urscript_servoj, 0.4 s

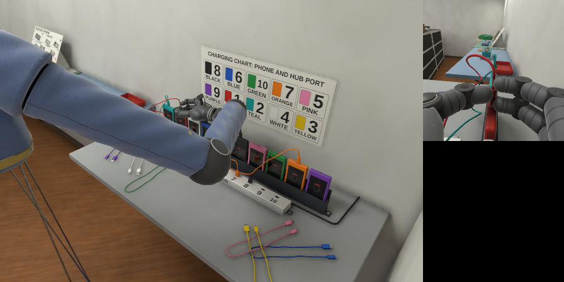R joints 49 30 -63 74 -47 41 118, 807 64 1027, -11 98 -14, 99 12 2, 0, tips 0 -12 158, 15 9 159, -15 11 160. Torso joints 912. Base. Camera 39 -950 1661, 58 61 -54, 73 -69 1
servoj([0.8542, 0.5252, -1.1020, 1.2888, -0.8167, 0.7137, 2.0550])
rq_move(255)
set_thumb([0.000, -0.012, 0.158])
set_index([0.015, 0.009, 0.159])
set_middle([-0.015, 0.011, 0.160])
set_torso([0.912])
set_base([0.000, 0.000, 0.0000])

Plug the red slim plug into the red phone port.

servoj([0.8558, 0.5384, -1.1172, 1.3174, -0.8012, 0.6710, 2.0110])
set_thumb([0.000, 0.008, 0.144])
set_index([0.015, -0.007, 0.149])
set_middle([-0.015, -0.007, 0.149])
set_torso([0.911])
